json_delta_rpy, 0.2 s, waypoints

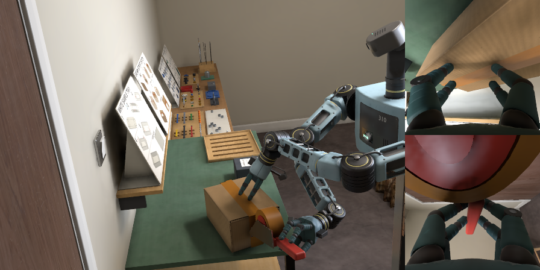R 566 193 937, 92 39 6, 3 7 -100, 16, tips 19 -12 129, 19 20 131, -19 16 131, -19 -16 130. L 540 -143 949, 39 -32 -86, 63 78 0, 64, tips 19 40 131, 19 -40 131, -19 -40 131, -19 40 132. Base. Camera 1080 1229 1756, -25 -89 -37, -94 31 -11

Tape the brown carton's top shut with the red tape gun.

{"right": {"position": {"x": 1.2, "y": -25.0, "z": 43.9}, "rotation": {"roll": 12.8, "pitch": 0.1, "yaw": -0.5}, "grip": 0.01, "thumb": {"thumb_x": -0.1, "thumb_y": 12.9, "thumb_z": -5.9}, "index": {"index_x": 0.0, "index_y": -34.9, "index_z": -19.3}, "middle": {"middle_x": 0.0, "middle_y": -32.9, "middle_z": -19.9}, "ring": {"ring_x": 0.0, "ring_y": 28.2, "ring_z": -14.2}}, "left": {"position": {"x": -0.6, "y": -0.7, "z": -3.5}, "rotation": {"roll": 0.3, "pitch": -0.1, "yaw": -0.1}, "grip": 0.58, "thumb": {"thumb_x": 0.2, "thumb_y": 0.2, "thumb_z": 0.4}, "index": {"index_x": 0.0, "index_y": -0.2, "index_z": 0.3}, "middle": {"middle_x": 0.0, "middle_y": 0.1, "middle_z": 0.0}, "ring": {"ring_x": 0.0, "ring_y": -0.8, "ring_z": -0.4}}}
